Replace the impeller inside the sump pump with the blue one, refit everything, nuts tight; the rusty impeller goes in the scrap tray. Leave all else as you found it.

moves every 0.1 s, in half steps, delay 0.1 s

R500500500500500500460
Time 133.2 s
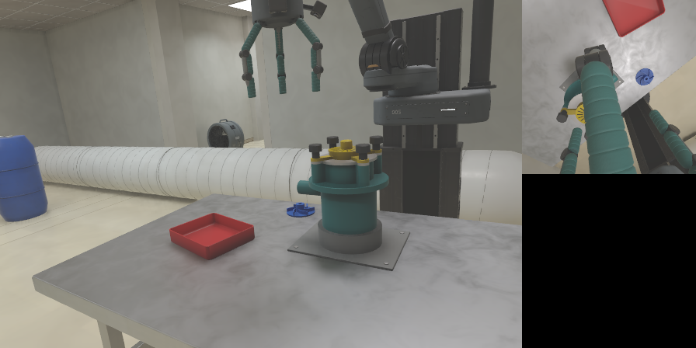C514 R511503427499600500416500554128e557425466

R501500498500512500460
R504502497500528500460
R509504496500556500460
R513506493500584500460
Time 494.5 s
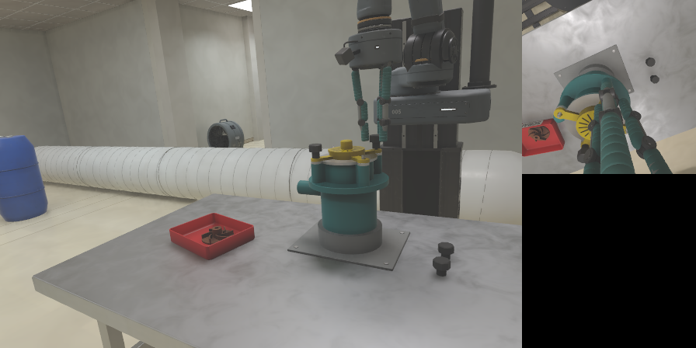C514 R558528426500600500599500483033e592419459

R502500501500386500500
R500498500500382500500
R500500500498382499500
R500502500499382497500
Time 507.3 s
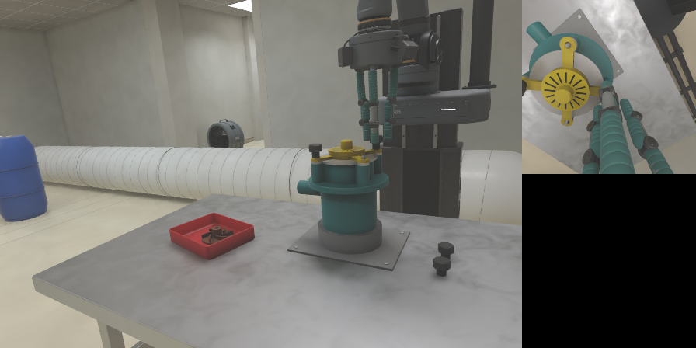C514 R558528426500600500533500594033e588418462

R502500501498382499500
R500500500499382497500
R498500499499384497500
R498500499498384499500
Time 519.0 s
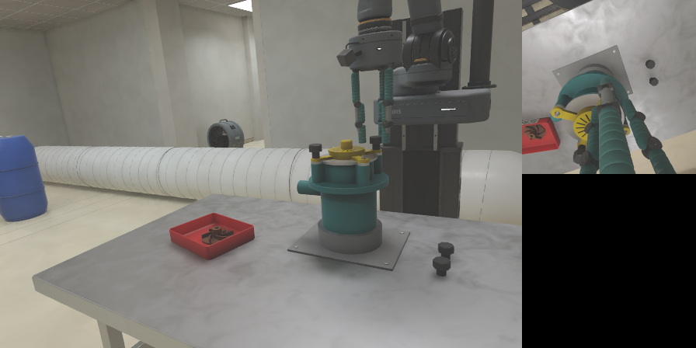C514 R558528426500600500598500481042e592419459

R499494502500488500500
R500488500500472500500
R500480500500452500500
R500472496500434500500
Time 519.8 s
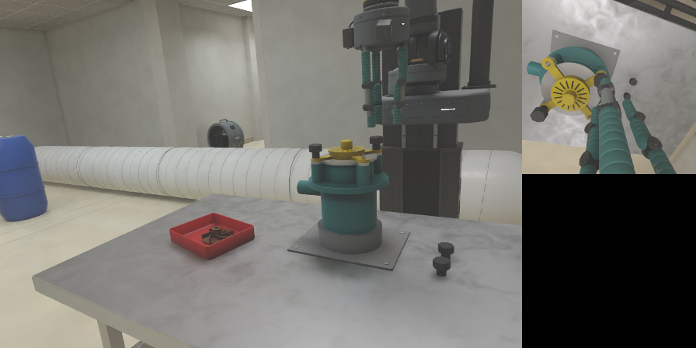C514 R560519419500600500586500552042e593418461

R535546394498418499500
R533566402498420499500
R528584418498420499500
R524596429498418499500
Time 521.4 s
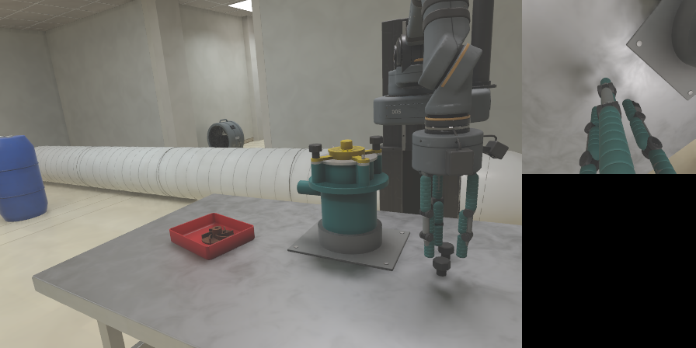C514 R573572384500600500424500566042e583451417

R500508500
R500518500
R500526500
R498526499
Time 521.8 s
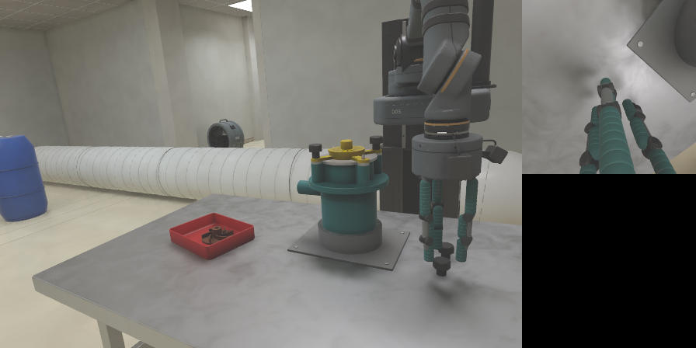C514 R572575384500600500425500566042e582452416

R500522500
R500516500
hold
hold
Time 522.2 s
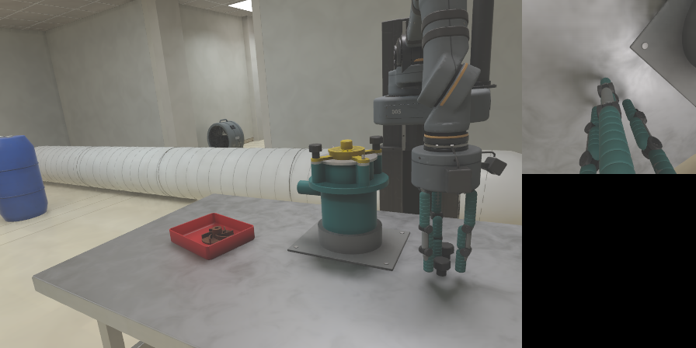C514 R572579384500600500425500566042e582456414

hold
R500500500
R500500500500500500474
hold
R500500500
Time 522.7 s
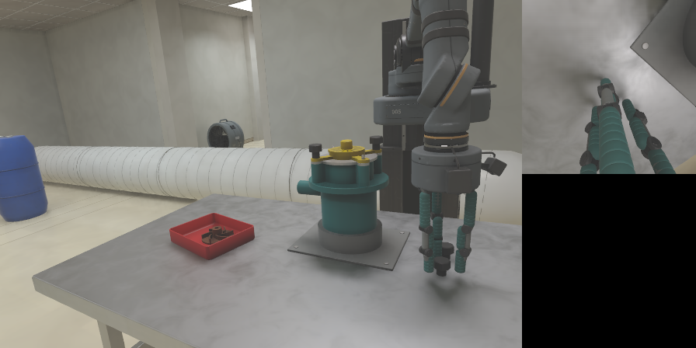C514 R572579384500600500425500566038e582456414

hold
hold
hold
hold
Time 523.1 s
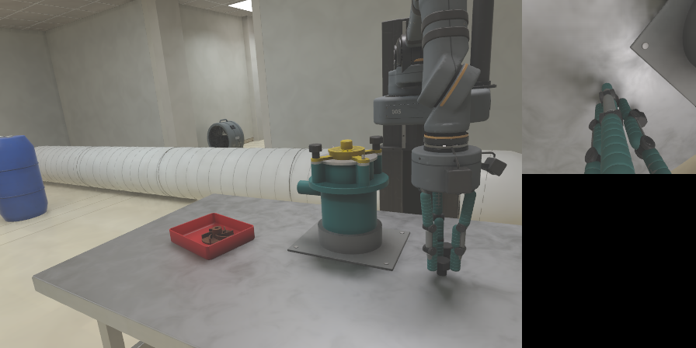C514 R572579384500600500425500566026e582456414

hold
R500498500500498500500
R500486500500484500500
R500468500500466500500
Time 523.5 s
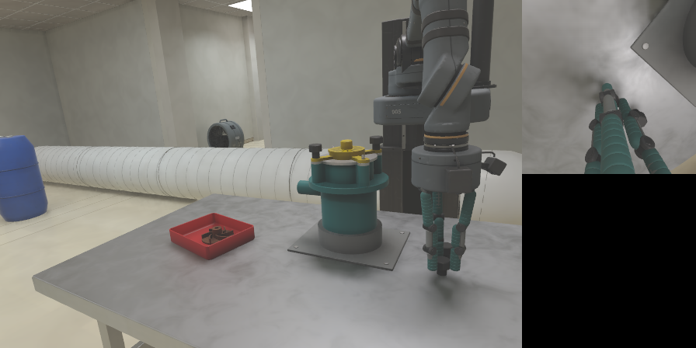C514 R572579384500600500423500564025e582456414

R496438503500442500500
R493410505500422500500
R488390512501412498500
R480382517503410499500
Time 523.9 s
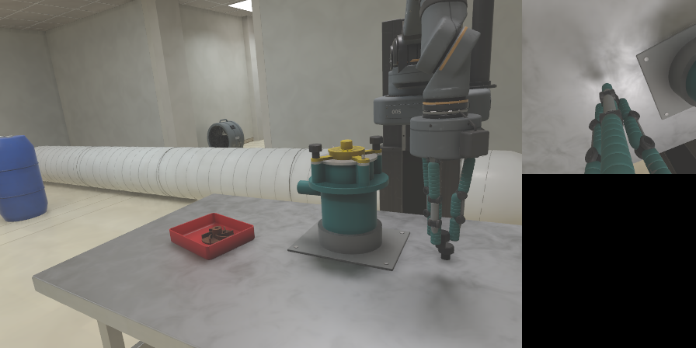C514 R571563384500600499402500521025e582446420

R470382525503408499500
R462384532503408499500
R452392539501410498500
R444400546501410498500
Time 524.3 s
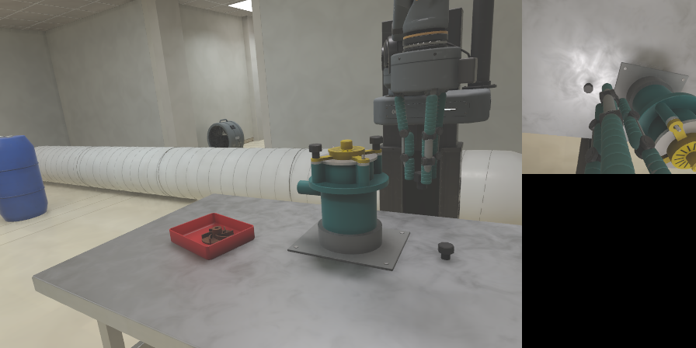C514 R564537390499600499411499454025e580432435

R432416556503410499500
R428436560503410499500
R437472551501412498500
R453502537500416500500
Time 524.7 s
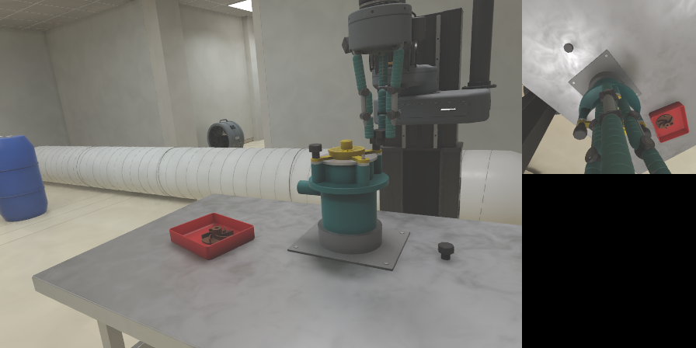C514 R550521402500600499460500408025e574425451

R474518521502436501500
R492520507502458501500
R499512502500480500500
hold
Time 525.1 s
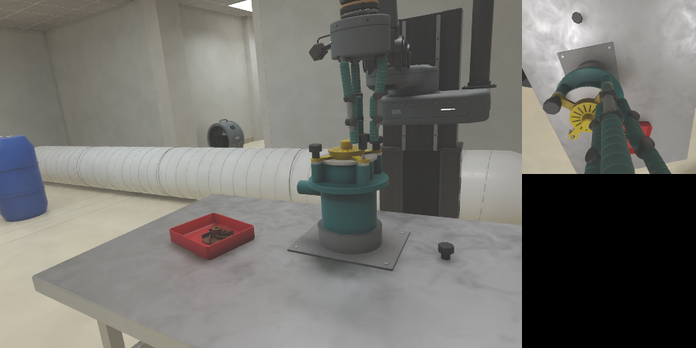C514 R545524406500600500501500400025e569425454

R499500502500500500500
hold
hold
R501502498
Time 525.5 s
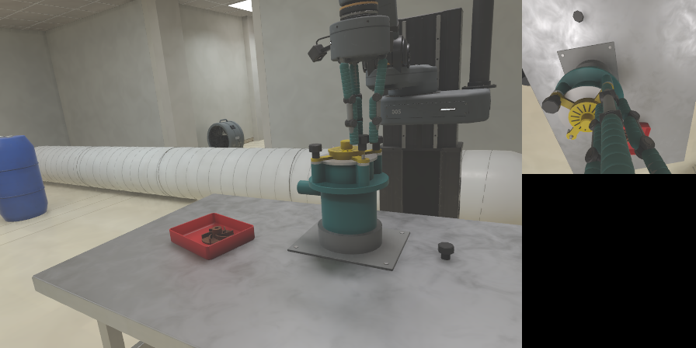C514 R545525406500600500502500400025e569426454

R500506500
R500512500
R500514500
R500514500
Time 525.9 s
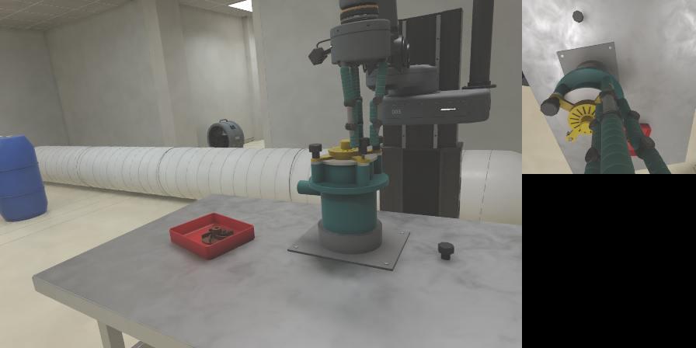C514 R545526406500600500502500400025e568426453

R500512500500504500500
R500506500500522500500
R500504500500546500500
R500504500500576500500
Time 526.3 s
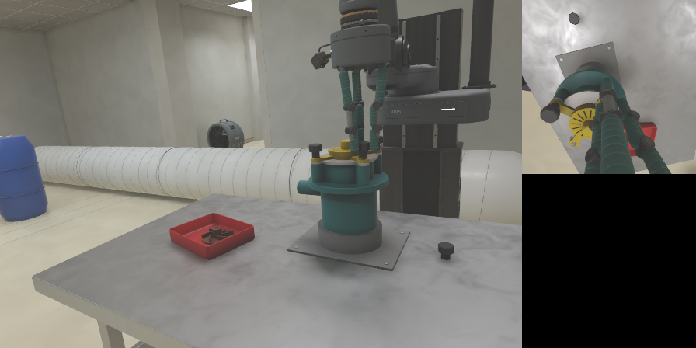C514 R545528406500600500490500400025e568426452

R500504500502602501500
R500504500502612501500
R500504500502614501500
R500504500502614501500
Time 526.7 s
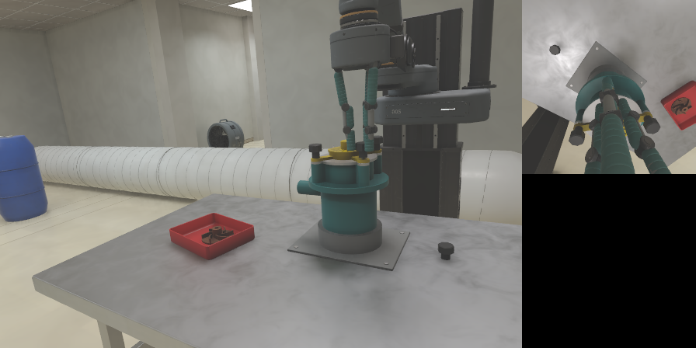C514 R545528406500600500425500434025e569426452

R500504500502616501500
R500502500502616501500
R500502500502614501500
R501502498502614501500
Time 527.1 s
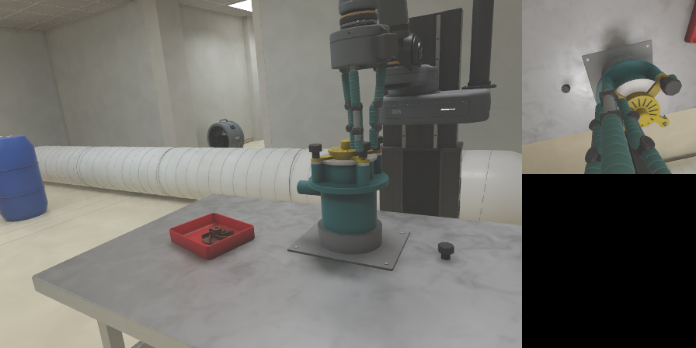C514 R545528406500600499401500514025e571425451

R501502498503614499500
R501502498503614499500
R501502498503614499500
R501502498502614501500
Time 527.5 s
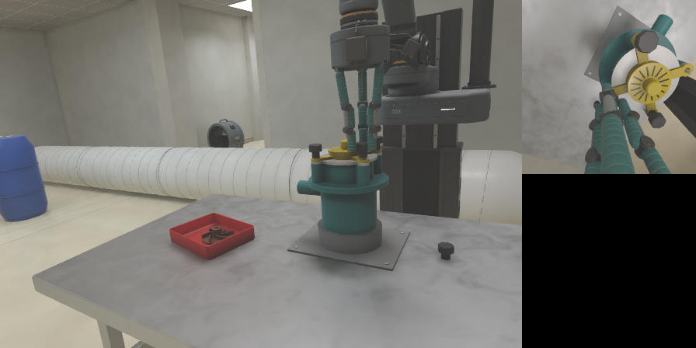C514 R545528406500600499446500584025e574425449

R501502498502612501500
R501502498503614499500
R501502498503614499500
R501502498502612501500
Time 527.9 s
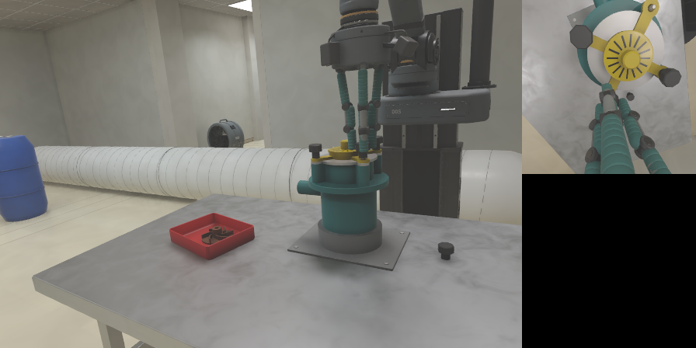C514 R545528406500600500529500596025e576426448

R501502498502612501500
R501502498502614501500
R501502498502614501500
R501502498502614501500
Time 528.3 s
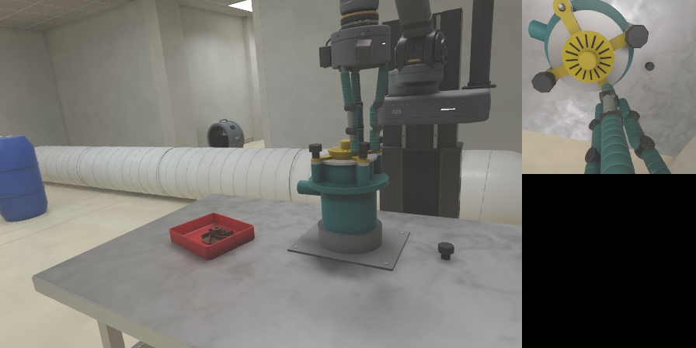C514 R545528406500600500595500531025e579427446

R501502498502610501500
R500502500503592499500
R500502500503568499500
R500502500502536501500
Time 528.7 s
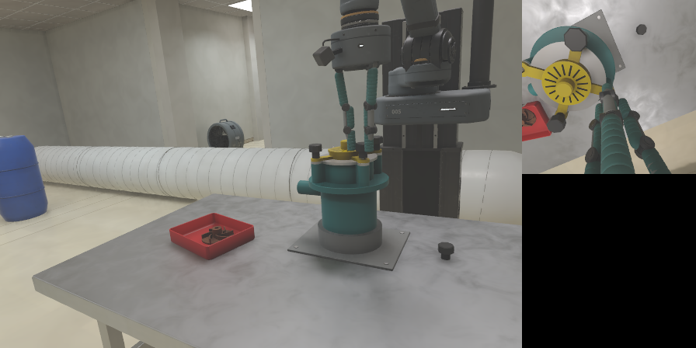C514 R545528406500600500595500468025e580427445

hold
R500502500501502498500
hold
hold
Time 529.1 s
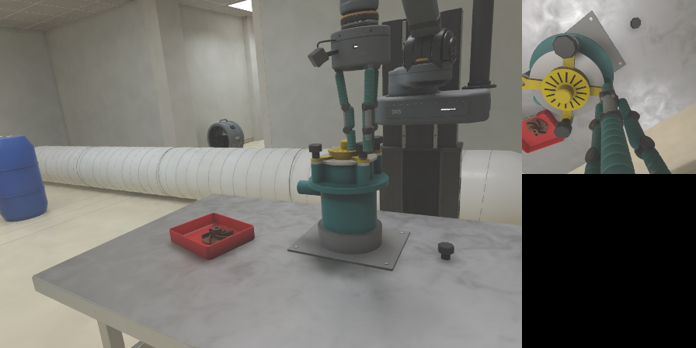C514 R545528406500600500591500458025e580427445

R500502500500492500510
R500502500500478500508
R500502500501440498500
R500500500501402498500
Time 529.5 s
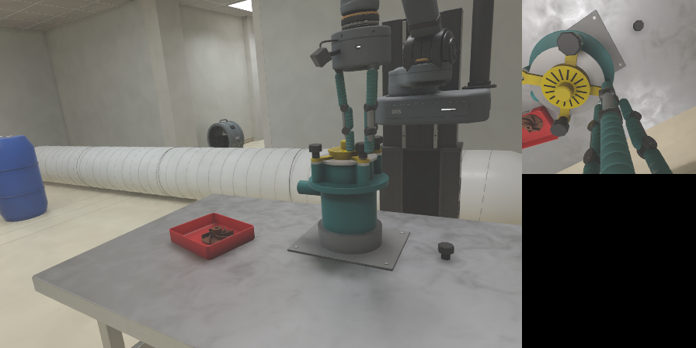C514 R545528406500600500596500471033e580427445

R500500500500386500500
R500498500498382499500
R500498500498382499500
R498500499500382500500
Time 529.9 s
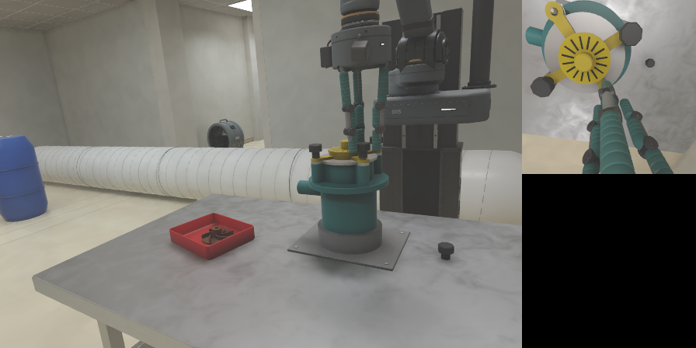C514 R545528406500600500585500553033e578427446

R498500499500380500500
R500500500499380497500
R500500500499382497500
R500500500498382499500
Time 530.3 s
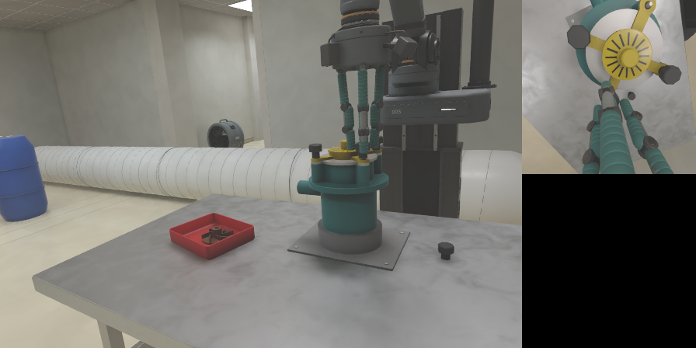C514 R545528406500600500511500599033e576426447

R500500500498382499500
R500500500500382500500
R500500500501382498500
R500500500501382498500
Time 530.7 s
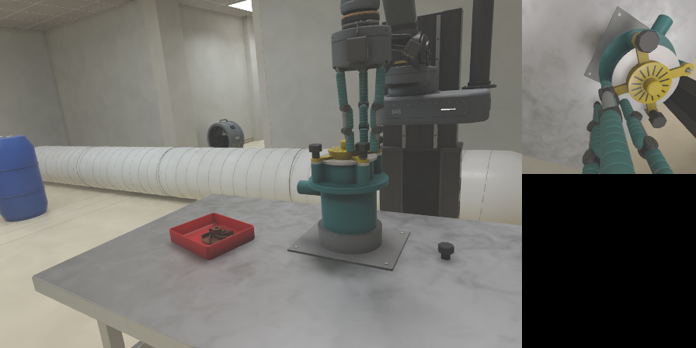C514 R545528406499600500429499570033e574425449

R500500500499382497500
R500500500498382499500
R500500500498382499500
R500500500501382498500
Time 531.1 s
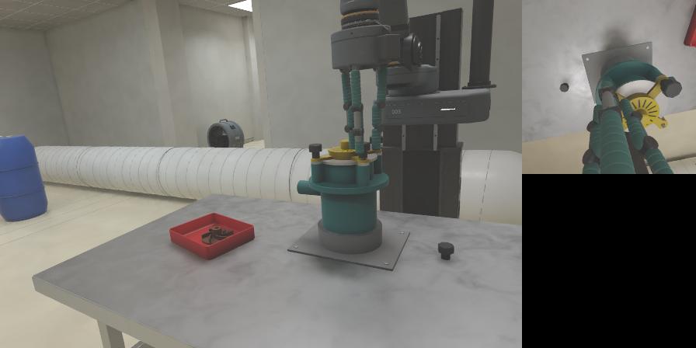C514 R545528406500600500401500488033e571425450

R500500500501382498500
R498500499498382499500
R499500502498382499500
R499500502500382500500
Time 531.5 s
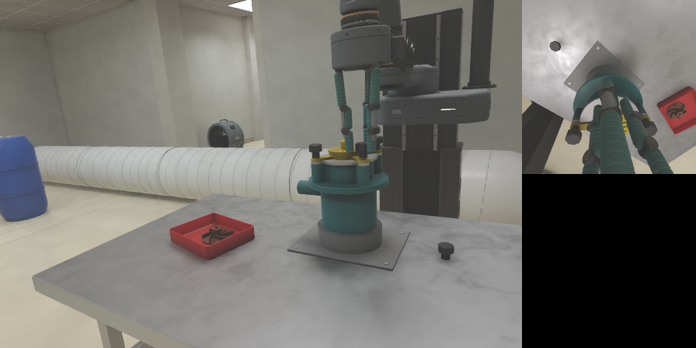C514 R545528406500600500447500415033e569426452

R500500500500384500500
R501500498501396498500
R500500500501436498500
R499500502500478500500
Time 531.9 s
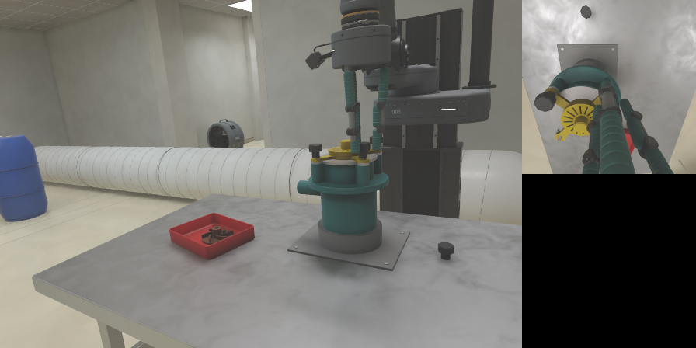C514 R545528406500600501524501403033e568427453

R500500500
hold
R500500500500502500483
R500500500500508500500
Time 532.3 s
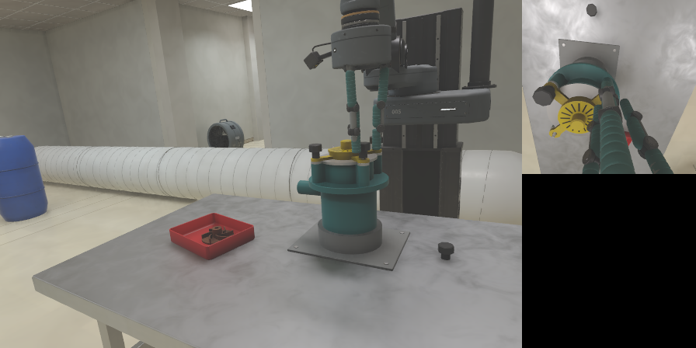C514 R545528406500600500528500404033e567427453

R500500500500520500500
R500500500500558500500
R500500500500596500500
R500500500500614500500
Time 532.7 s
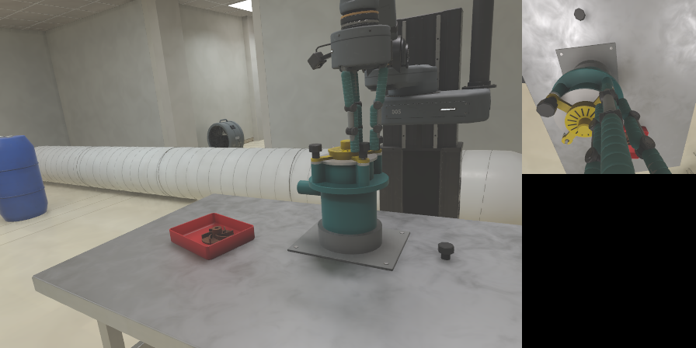C514 R545528406500600500497500400026e568427453

R500500500500616500500
R500500500500618500500
R501500498502618501500
R501500498502618501500
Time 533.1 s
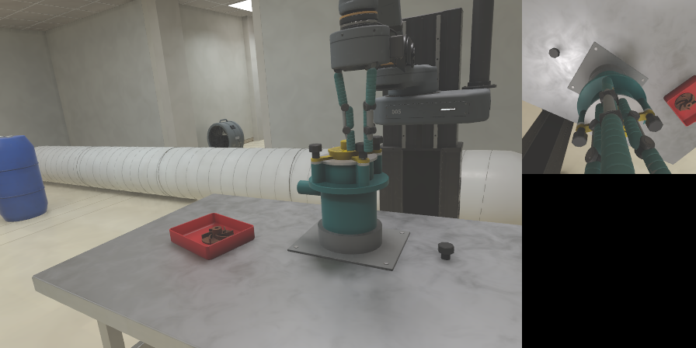C514 R545528406500600500421500439025e569426452

R501500498502618501500
R501500498502616501500
R501500498502616501500
R501500498502618501500
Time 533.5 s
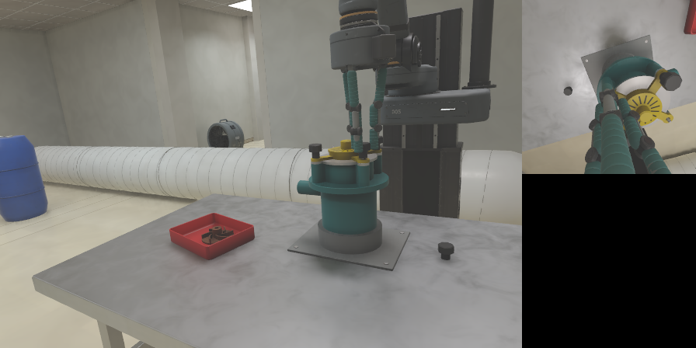C514 R545528406500600500403500523025e571426450

R501500498502618501500
R501500498502618501500
R501500498502618501500
R501500498502616501500
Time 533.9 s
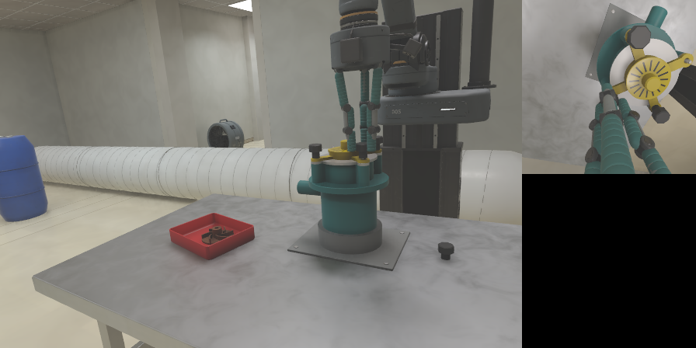C514 R545528406500600500457500590025e573425449

R501500498502616501500
R501500498502618501500
R501500498502618501500
R500500500502618501500
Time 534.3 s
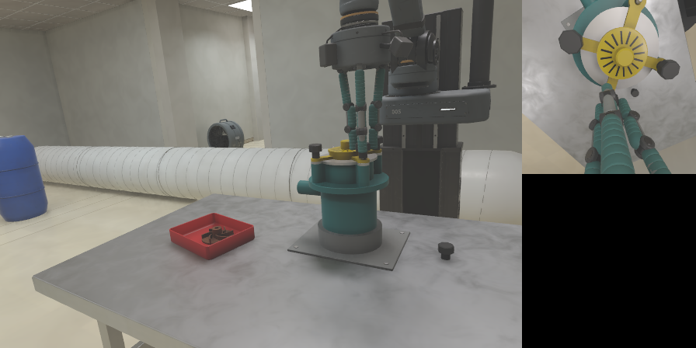C514 R545528406500600499543501590025e576426448

R500500500503616499500
R500500500503616499500
R500500500502614501500
R500500500502594501500
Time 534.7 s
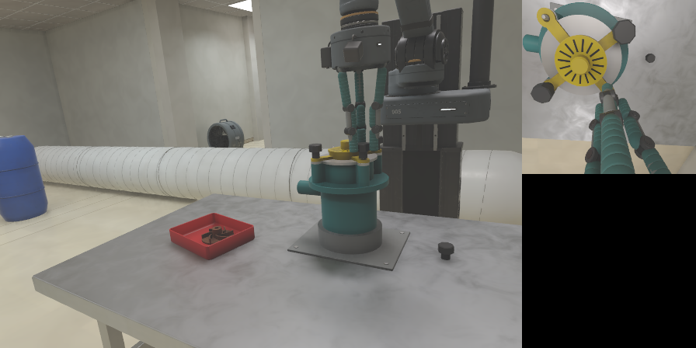C514 R545528406500600499597500524025e578426446

R500500500503570499500
R500500500503540499500
hold
hold
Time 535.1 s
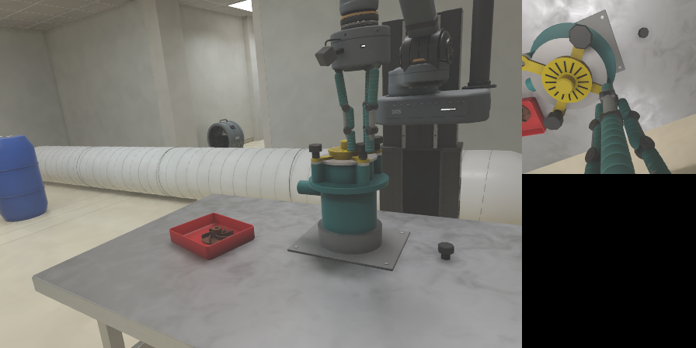C514 R545528406500600500598500480025e579427446

R500500500500492500510
R500500500500480500508
R500500500500442500500
R500500500500402500500
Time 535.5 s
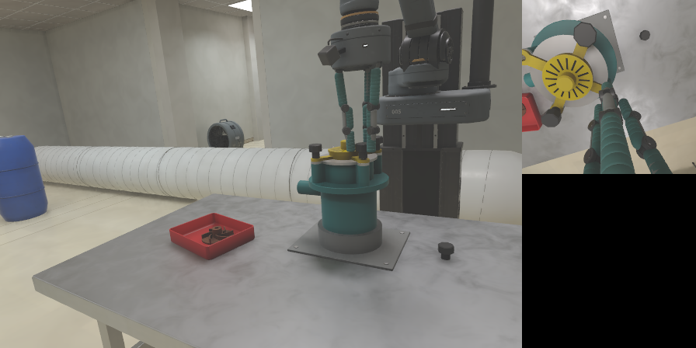C514 R545528406500600500600500493033e579427446

R500500500500384500500
R499500502500382500500
R499500502500384500500
R500500500501384498500
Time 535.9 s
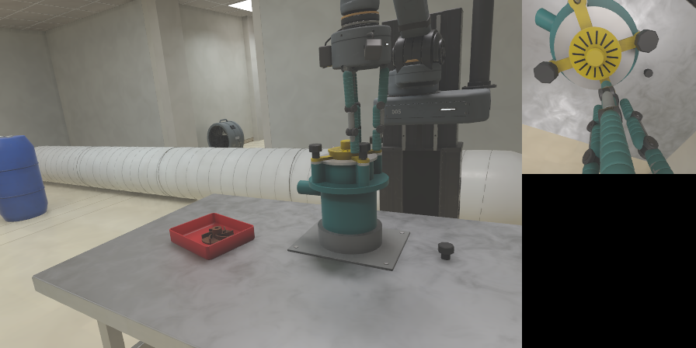C514 R545528406500600500571500571033e578426447

R500500500501382498500
R500500500498382499500
R500500500498384499500
R500500500499382497500
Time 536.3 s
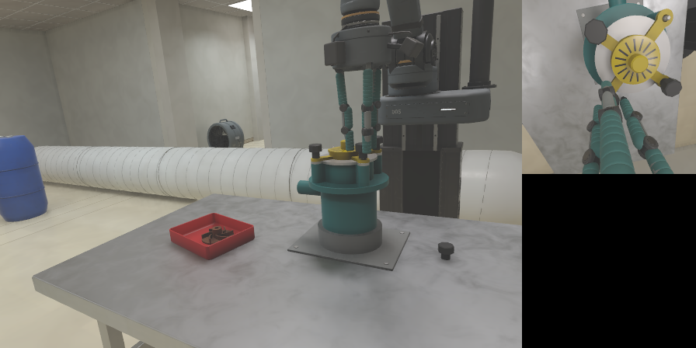C514 R545528406499600500489500599033e575426448

R500502500501382498500
R500500500501384498500
R500500500499384497500
R500500500498382499500
